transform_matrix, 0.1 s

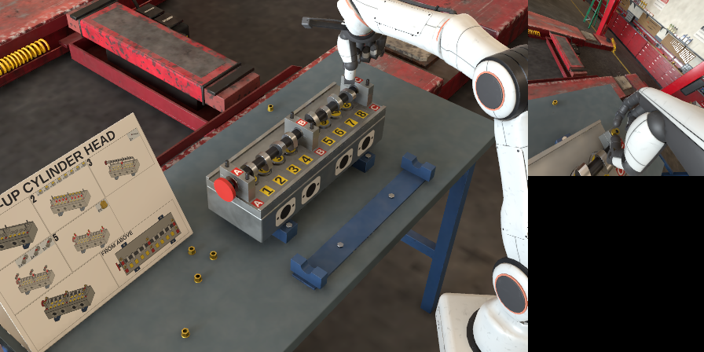R 373 -616 186, 0 0 -100, -12 -99 0, 7, tips 20 45 155, 29 84 157, 9 63 99, -14 58 88, -31 58 80. Base. Camera 478 805 1178, 5 -73 -68, -100 -7 0
matrix: 0.993 -0.120 -0.003 0.373 -0.120 -0.993 0.002 -0.616 -0.003 -0.002 -1.000 0.186; gripper: 0.007; thumb: 0.020 0.045 0.155; index: 0.029 0.084 0.157; middle: 0.009 0.063 0.099; ring: -0.014 0.058 0.088; little: -0.031 0.058 0.080
base: 0.000 0.000 0.000

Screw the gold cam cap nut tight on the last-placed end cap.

matrix: 0.993 -0.120 -0.003 0.373 -0.120 -0.993 0.002 -0.616 -0.003 -0.001 -1.000 0.186; gripper: 0.000; thumb: 0.010 0.051 0.155; index: 0.039 0.078 0.157; middle: 0.009 0.063 0.098; little: -0.030 0.058 0.079
